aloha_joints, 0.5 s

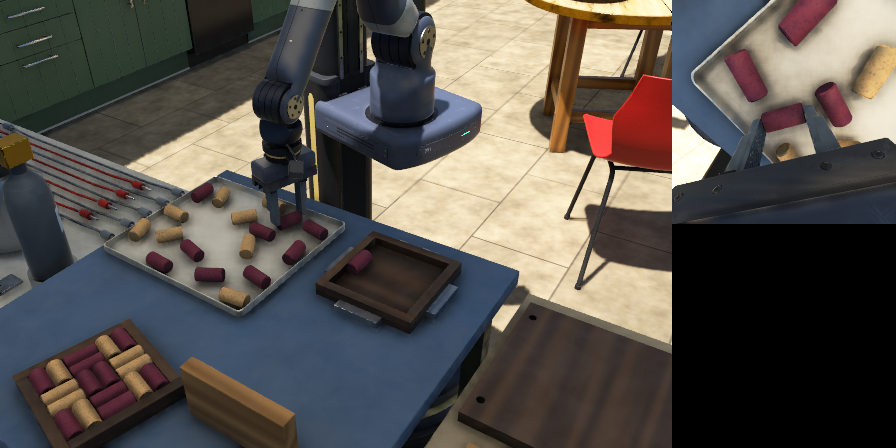R joints 75 43 100 0 38 -73, 162 -394 35, 0 0 -100, -5 -100 0, 47. Torso joints 540. Base. Camera 1019 -954 692, -65 51 -56, 63 77 -3
[1.317, 0.746, 1.738, 0.000, 0.659, -1.269, 0.43, 0.540, 0.000, 0.000, 0.000]

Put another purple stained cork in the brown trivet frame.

[1.202, 0.641, 1.690, 0.000, 0.808, -1.241, 0.38, 0.540, 0.000, 0.000, 0.000]
